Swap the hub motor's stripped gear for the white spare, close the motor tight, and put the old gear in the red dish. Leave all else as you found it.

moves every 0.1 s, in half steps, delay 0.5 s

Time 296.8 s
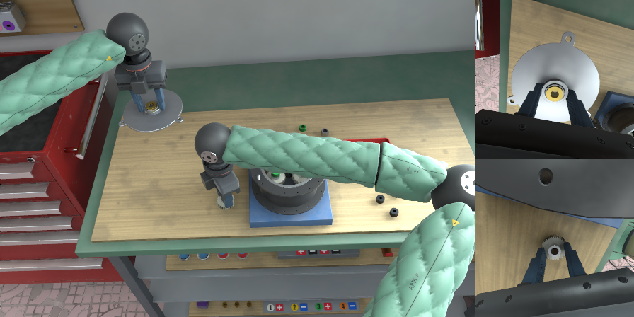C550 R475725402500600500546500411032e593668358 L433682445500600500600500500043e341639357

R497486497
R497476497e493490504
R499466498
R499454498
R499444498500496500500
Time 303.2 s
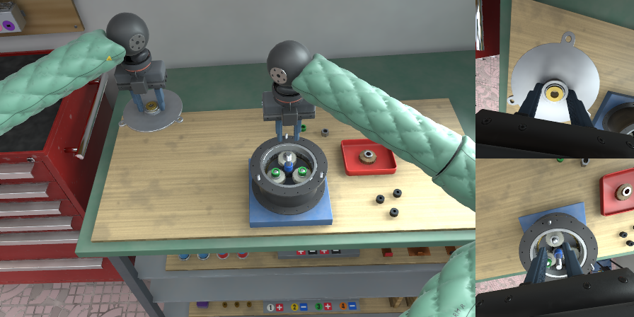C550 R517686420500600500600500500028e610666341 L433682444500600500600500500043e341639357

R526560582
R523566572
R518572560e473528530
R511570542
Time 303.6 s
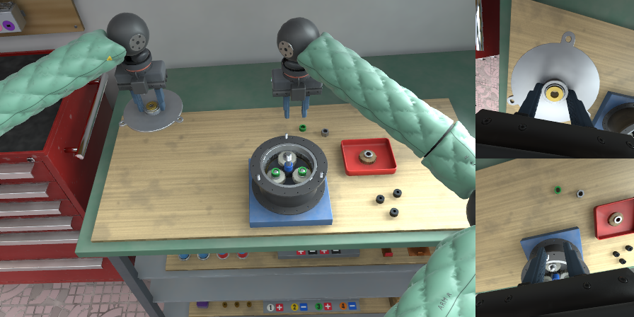C550 R523689439500600499600500500031e605665347 L433682445500600500600500500043e341639357

R507562525
R505550512
R502538506
R498522501
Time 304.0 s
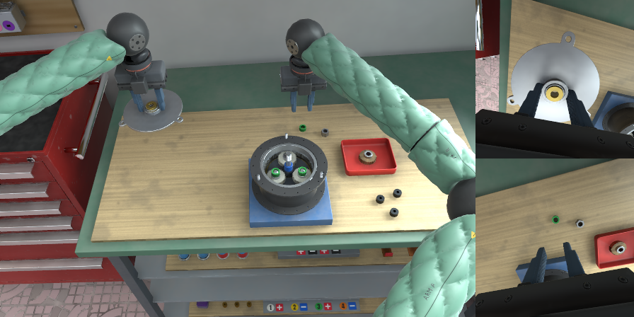C550 R528701455500600499600500500031e600670354 L433682445500600500600500500043e340639357

R499506498
hold
hold
hold
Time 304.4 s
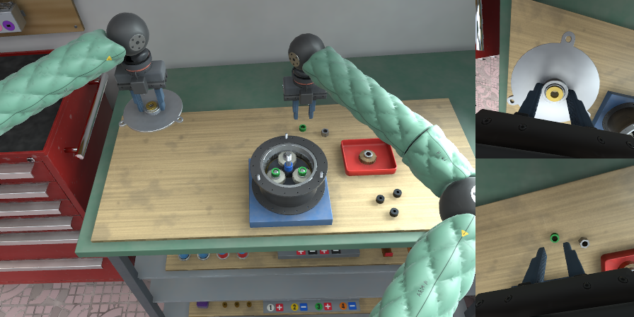C550 R530716463500600500600500500031e598675356 L433682445500600500600500500043e340639357

R497502497
R499510498
R499516498
R499520498
R497526497e489512512
R497528497
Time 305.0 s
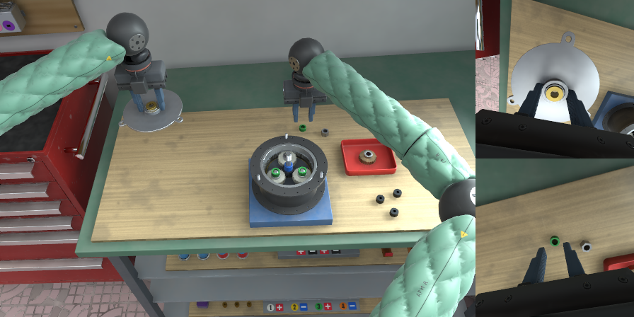C550 R530718463500600500600500500031e598677356 L433682445500600500600500500043e340639357

R499518498
R499510498
R497502497
hold
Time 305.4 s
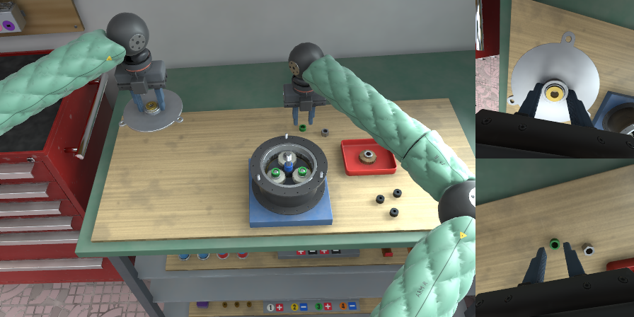C550 R530723463500600500600500500031e598679356 L433682445500600500600500500043e340639357

hold
R499496498500500500469
hold
hold
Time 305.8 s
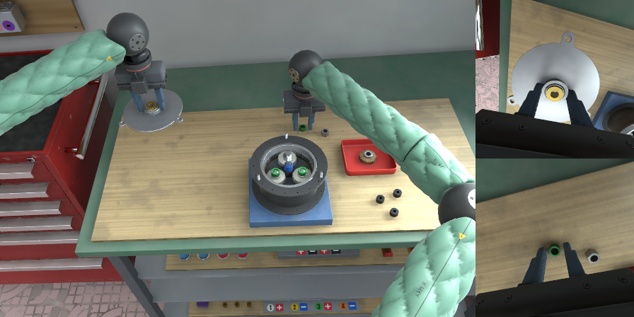C550 R530728463500600500600500500031e599680356 L433682445500600500600500500043e340639357

hold
hold
hold
hold
hold
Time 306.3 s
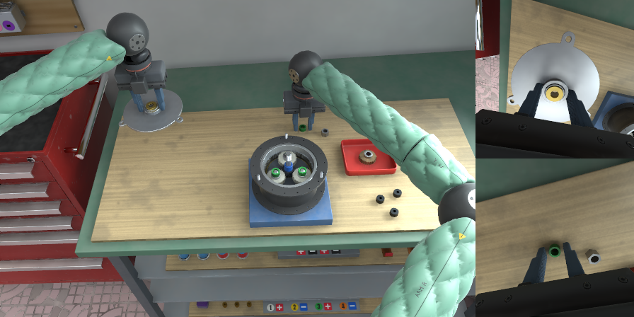C550 R530728463500600500600500500030e599680356 L433682445500600500600500500043e340639357

R499494496
R499488496
R497482497
R497476497
R499468498
R499460498
R498446494
R494430487e485474510
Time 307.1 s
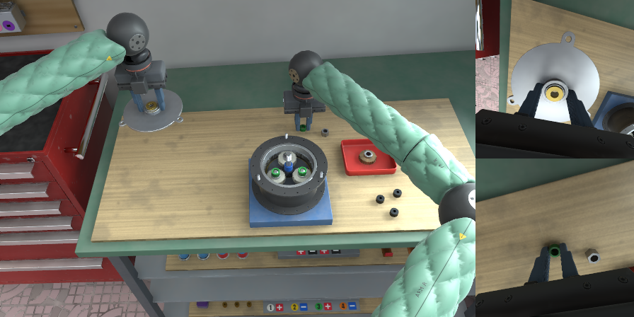C550 R530728463500600500600500500019e599680356 L433682445500600500600500500043e340639357

R490416472
R484404456
R479406434
R473412416e510472484
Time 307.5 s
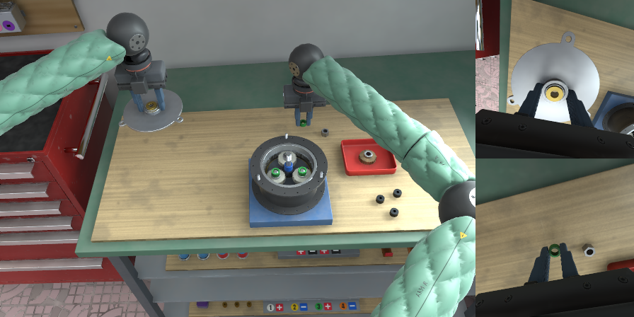C550 R530723463500600500600500500019e598678356 L433682445500600500600500500043e340639357

R467420403e515474480
R465432394e516482479
R464450393e518488478
R464466393
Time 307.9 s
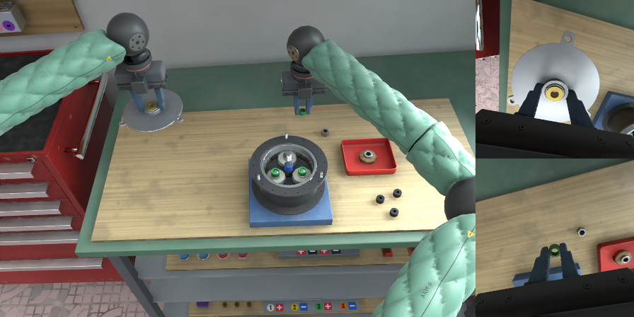C550 R529704457500600500600500500019e600671354 L433682445500600500600500500043e340639357

R470494410
R477520431
R487536462
R493540485
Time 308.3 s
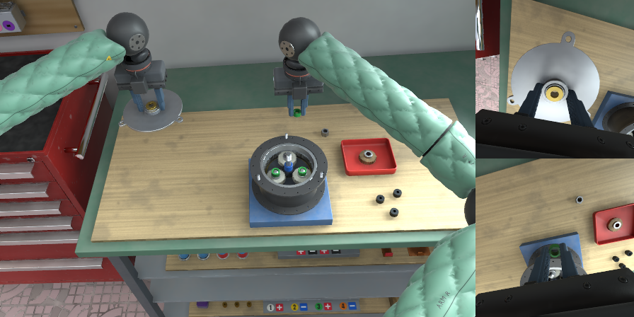C550 R523689440500600501600500500019e605665347 L433682444500600500600500500043e340639357

R497536497
R499528498
R497518497
R497510497e495502507
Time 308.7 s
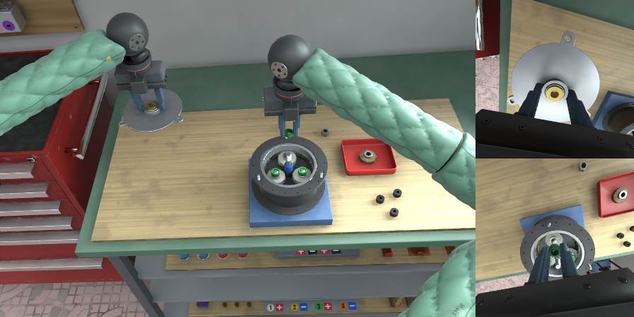C550 R516686418500600501600500500019e610665341 L433682444500600500600500500043e341639357

hold
hold
hold
R499498498
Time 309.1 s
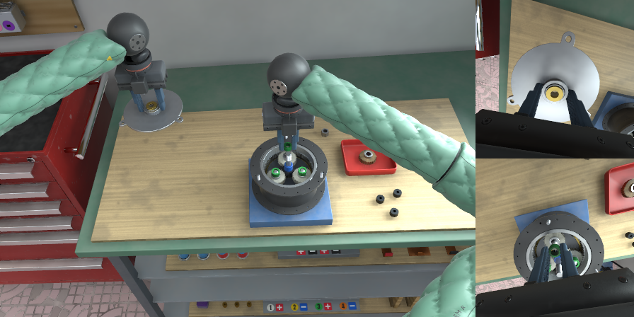C550 R516695417500600500600500500019e612669340 L433682445500600500600500500043e341639357

hold
R497496497
hold
hold
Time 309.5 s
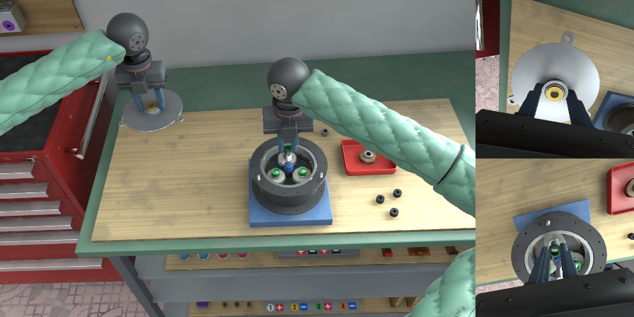C550 R516696417500600500600500500019e612669340 L433682445500600500600500500043e340639357

R497496497
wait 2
R497498497
R497502497
R499506498
R499508498
R497508497
R497508497
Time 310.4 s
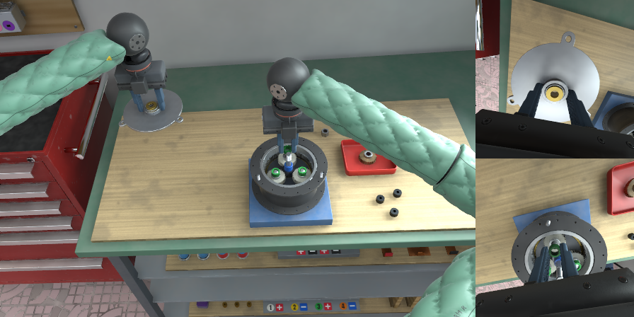C550 R516696417500600500600500500019e612669340 L433682445500600500600500500043e340639357

R497508497
R497508497
R499504498
hold
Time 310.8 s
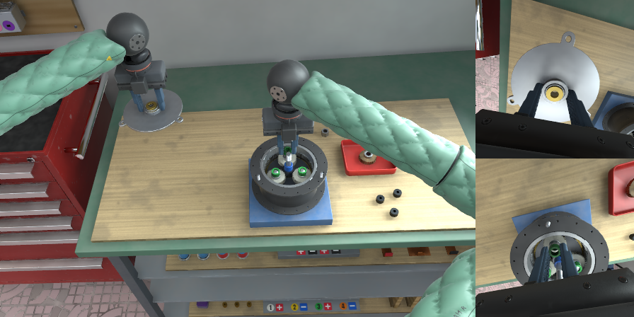C550 R516698417500600500600500500019e612670340 L433682445500600500600500500043e340639357

hold
hold
hold
R497498497500500500510
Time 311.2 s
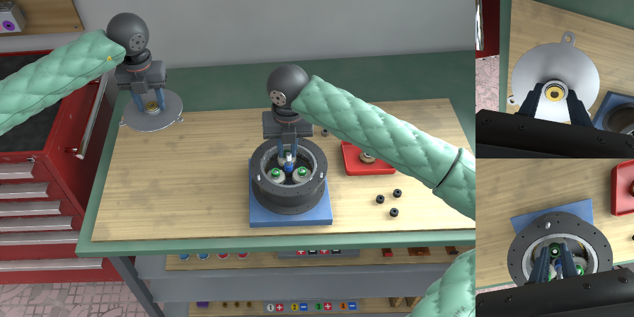C550 R516701417500600500600500500019e613671340 L433682445500600500600500500043e340639357

hold
hold
hold
hold
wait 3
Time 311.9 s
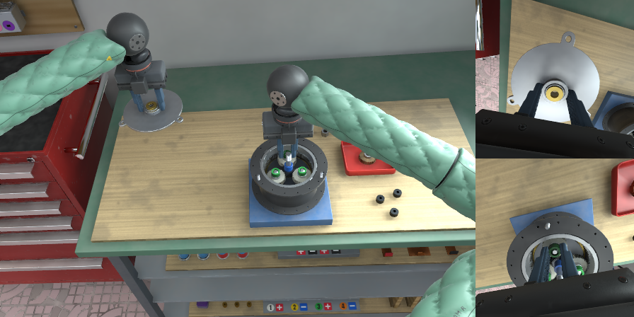C550 R516701417500600500600500500020e613671340 L433682445500600500600500500043e341639357

R499492498 L503494495
R499484498 L517494489
R497472497 L533492481
R497462497 L549490475
R497452497 L563490469
R499440498 L578490462e555496517
R514442491500494500504 L587488457e562492516
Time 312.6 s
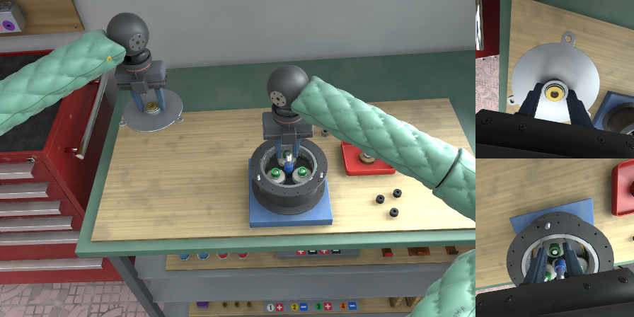C550 R516701417500600500600500500029e613671340 L433682444500600500600500500043e341639357

R539448484500482500500 L596488453e569494518
R568466475502468499500 L599490450e573498520
R587486467502458499500 L603490449e579498518
R597506464500456500500e550528438 L603490452e582498515
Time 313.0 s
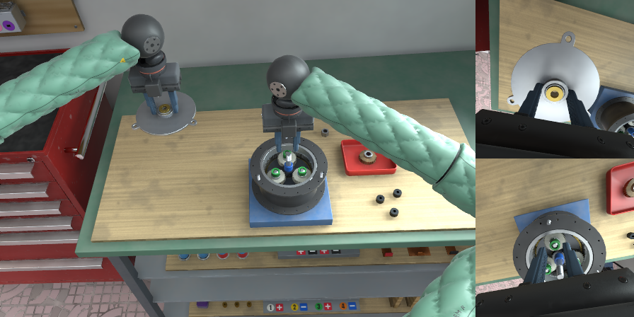C550 R516694417500600500600500500029e612669341 L444681440500600500600500500043e346638359

R596518465499456498500e548530435 L598492453e581500514
R596526465499454498500 L600494452e585502513
R593536465500452500500 L600496452e590504512
R587544467500454500500 L594498454e587504509
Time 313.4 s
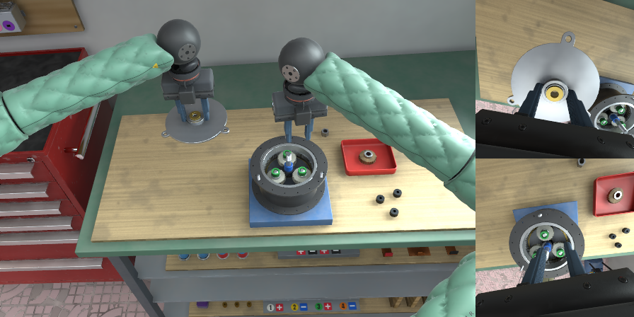C550 R524684414500600500599500513033e615667336 L465680430500600500600500500043e358634361

R584556470499454498500 L591502454e586508507
R571564473500454500500 L579506461e578512506
R558568479502454499500 L564510468e569514505
R540566483502454499500 L545514476
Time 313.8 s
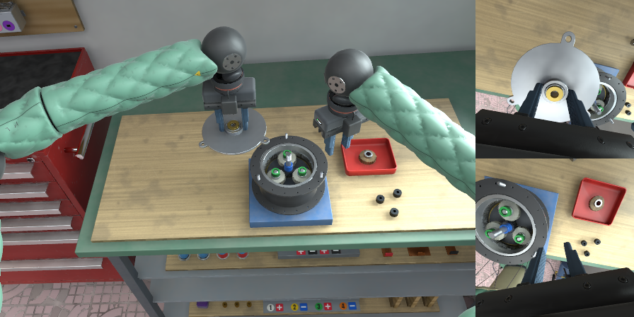C550 R546688407500600500589500546033e627673319 L488679420500600500600500500043e374632362

R524558488500456500500 L527516486
R512548493499458498500 L514512491
R505536496499464498500 L502504496
R500522497500476500500
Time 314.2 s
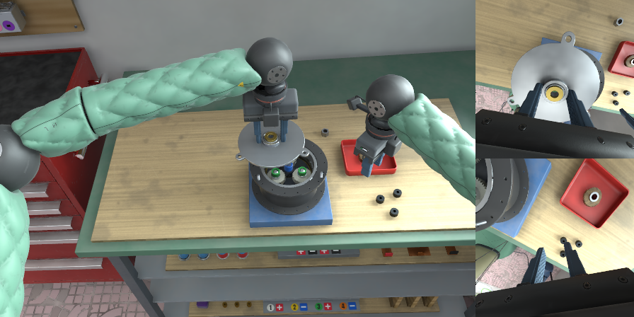C550 R565700401500600500567500574033e635681303 L508681411500600500600500500043e390631363

hold
hold
hold
hold
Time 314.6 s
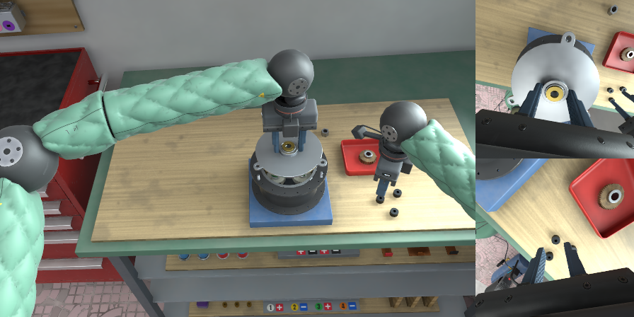C550 R571713398500600500542500591033e638686295 L516685407500600500600500500043e396632363

hold
L497494497
R497496500
hold
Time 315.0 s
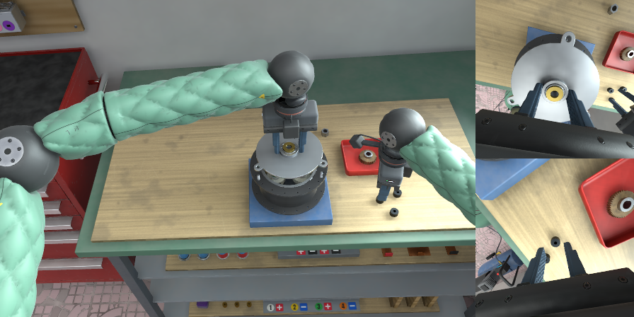C550 R572718398500600500529500596033e639687294 L516685407500600500600500500043e396632363

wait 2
L497496497
L497502497
L499504498
L499504498
L497504497
L497506497
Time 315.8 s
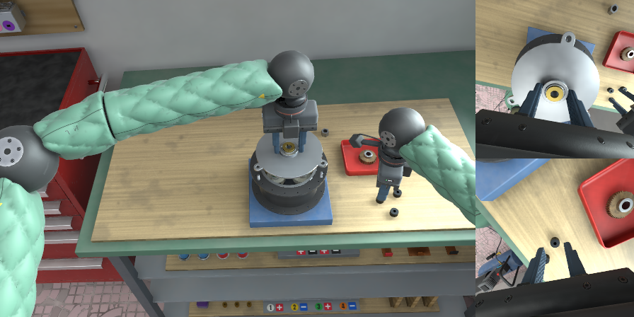C550 R572718398500600500529500596033e639687295 L516685407500600500600500500043e396632363

L497504497
L497504497
L497506497
L497506497
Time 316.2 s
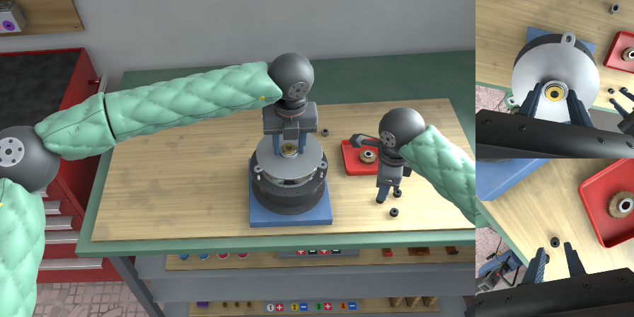C550 R572718398500600500529500596033e639687295 L516687407500600500600500500043e396633364

L497504497
L499504496
L499504496
L497504497
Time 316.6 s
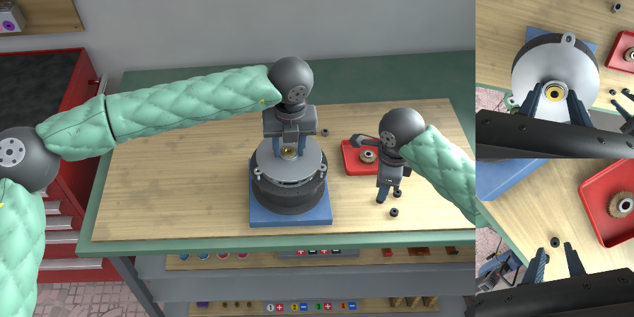C550 R572718398500600500529500596033e639687295 L516689407500600500600500500043e396634364

L499504496
L500502497
L500500497
L500500497
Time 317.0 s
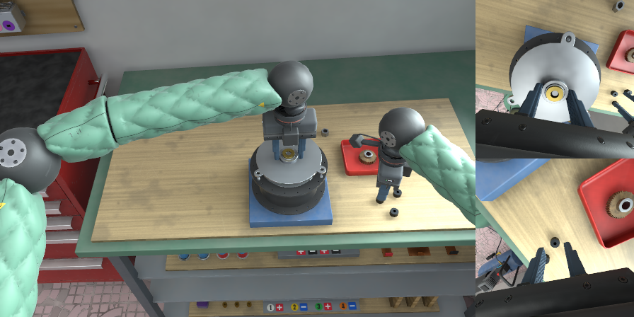C550 R572718398500600500529500596033e639687295 L516691407500600500600500500043e395635365

L500500497
hold
L499498496
L497498497
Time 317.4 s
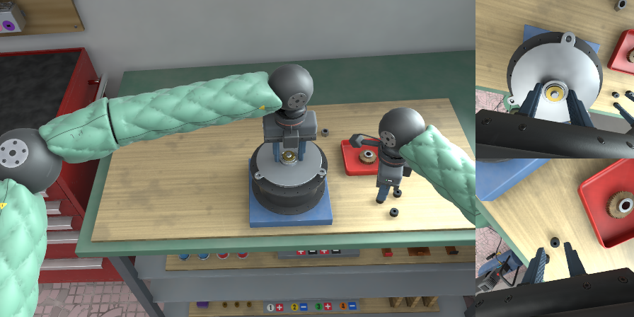C550 R572718398500600500529500596033e639687295 L516693407500600500600500500043e396636365

L497500497
L497504497
L497508497
L497512497
L497496497
hold
L497484497
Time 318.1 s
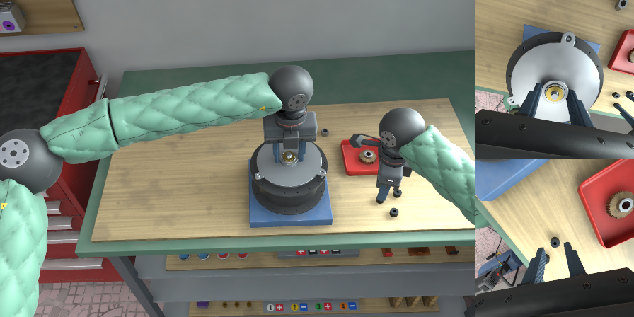C550 R572718398500600500529500596033e639687295 L516694407500600500600500500043e396636365

hold
hold
hold
hold
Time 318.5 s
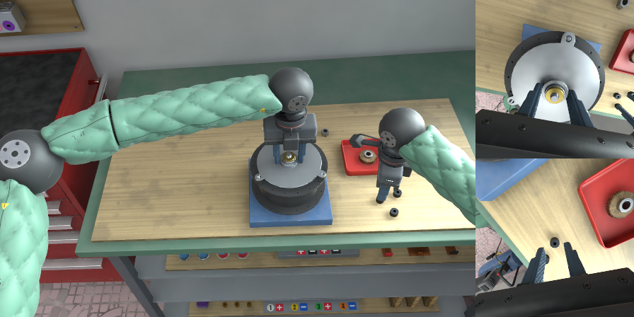C550 R572718399500600499529501596033e639687295 L516694408500600500600500500043e396637366

L497498497500502500500
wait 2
L497496497
hold
L497496497500502500500
L500494497
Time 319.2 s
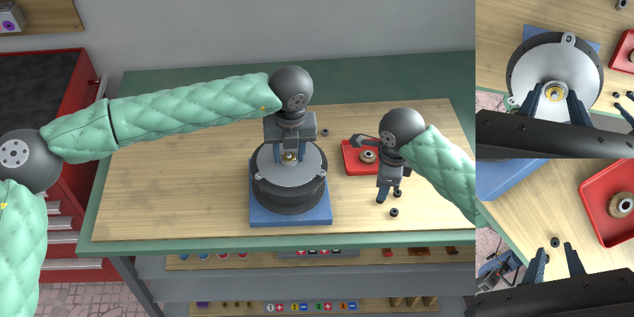C550 R572718398500600500529500596033e639687295 L516694407500600500600500500043e395637366

hold
L499494498502498499500
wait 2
L497498497
L497500497
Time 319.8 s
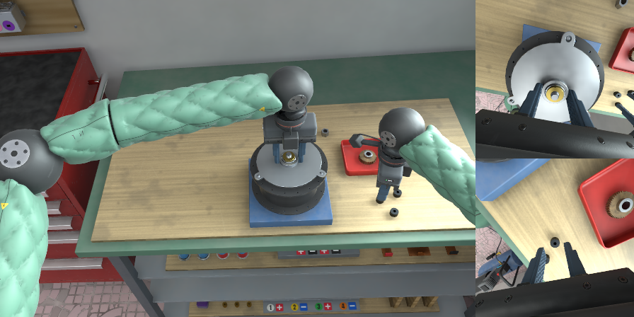C550 R572718398500600500529500596033e639687295 L516694407500600500600500499043e395637366

L497502497
L497504497
L497504497
L497504497
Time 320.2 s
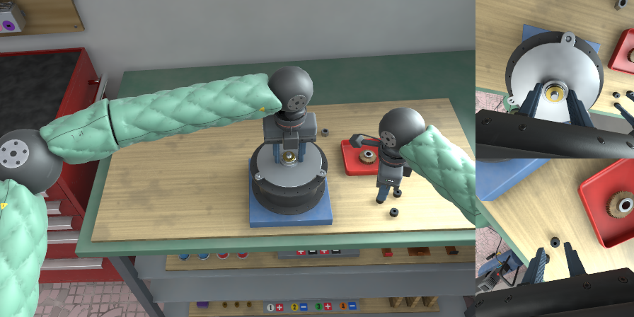C550 R572718398500600500529500596033e639687295 L516694407500600500600500500043e395637366

L499502498
L499500498
L499498498499502498500
hold
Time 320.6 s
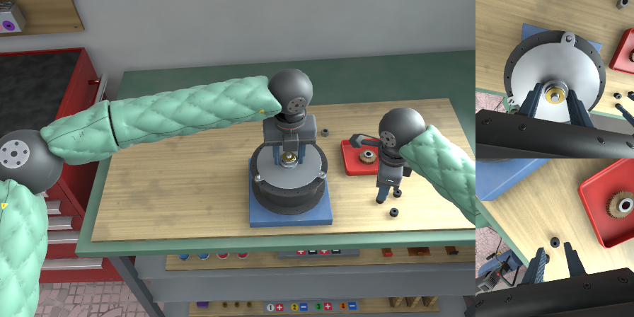C550 R572718398500600500529500596033e639687295 L516696407500600500600500500043e395638366

hold
L497496497500500500500
hold
hold
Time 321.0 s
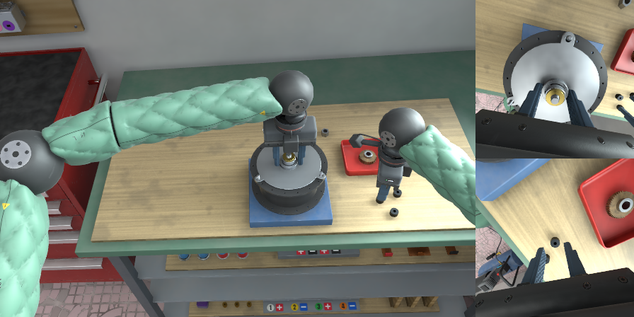C550 R572718398500600500529500596033e639687295 L516697407499600500600501500043e395638366

hold
L497496497500500500510
hold
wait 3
L499496498500500497500
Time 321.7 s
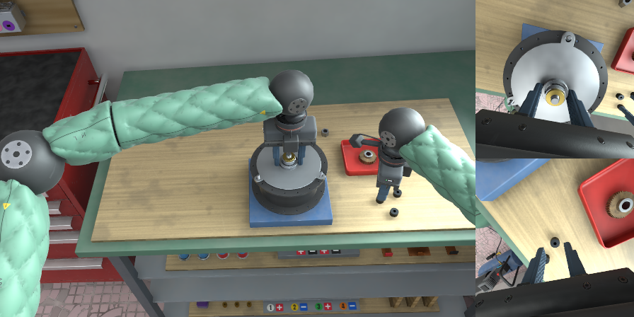C550 R572718398500600500529500596033e639687295 L516697407499600500600501499043e396638366

hold
L499490498
L499484496
L497478497
L499472498
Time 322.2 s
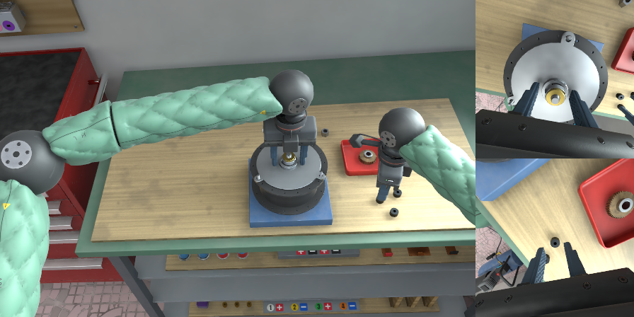C550 R572718398500600500529500596033e639687295 L516697407499600500600501499053e396638366

L499470498
L497474497500500500462
L497484497
hold
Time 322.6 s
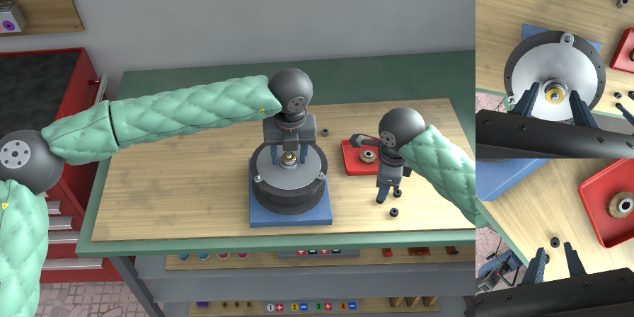C550 R572718398500600500529500596033e639687295 L516695407500600500600500499053e395638366

hold
hold
hold
hold
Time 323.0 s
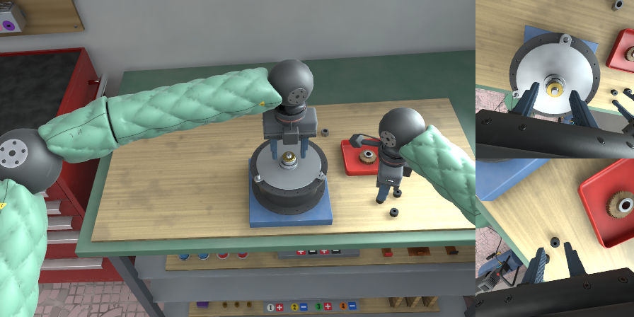C550 R572718398500600500529500596033e639687295 L516690407500600500600500499053e396636365

L497502497
L497508497502494499500
L499510498502460499500
L499508498500426500500e521488493
L497512497498412501500e521484491
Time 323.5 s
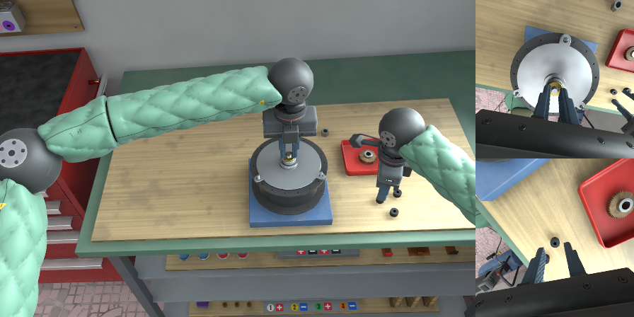C550 R572718398500600500529500596033e639687295 L516690407500600500600500499015e396636365

L497516497500406500500e521486491
L496520498500406500500e521488491
L497522497497408500500e524488491
L497524497497408500500e526488491
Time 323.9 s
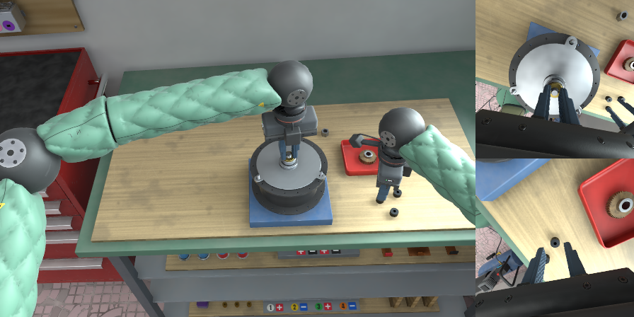C550 R572718398500600500529500596033e639687295 L516691407500600501598499519015e395635365

L497524497498416501500e526490491
L497522497498444501500
hold
hold
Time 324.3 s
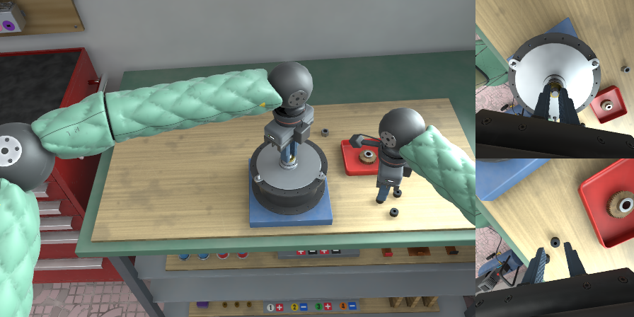C550 R572718398500600500529500596033e639687295 L516692407501600501563499578015e397628361

hold
L496520495501538502500
L496522495501576502500
L497522497498590501500e504556530
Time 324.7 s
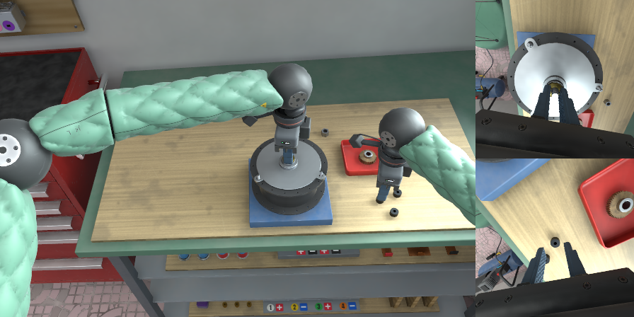C550 R572718398500600500529500596033e639687295 L516693408501600500518500598015e399623358

L497522497498594501500e506556529
L497522497498594501500e506556529
L497524497498588501500e506554526
L497524500500556500500
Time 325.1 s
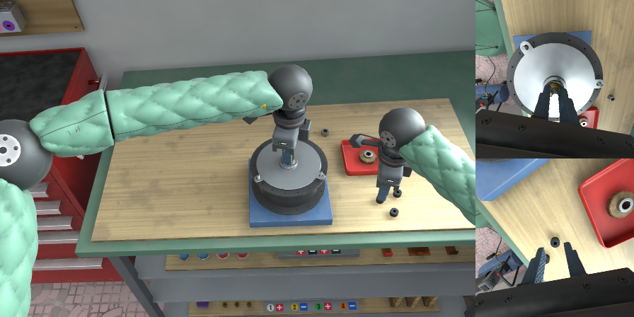C550 R572718398500600500529500596033e639687295 L516693408501600501536499593015e398624359

hold
L497524500
hold
R499498498
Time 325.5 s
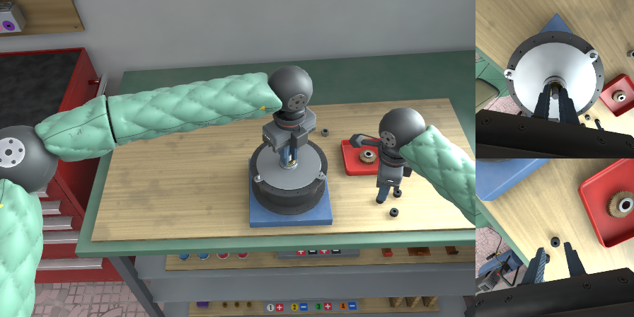C550 R572717398500600500529500596033e639687295 L516694407500600500587500549015e396632363

R499502498 L497518500
R500508497 L497510500
R500516497 L497498500
R500522497 L497484500
R500526497 L497466500
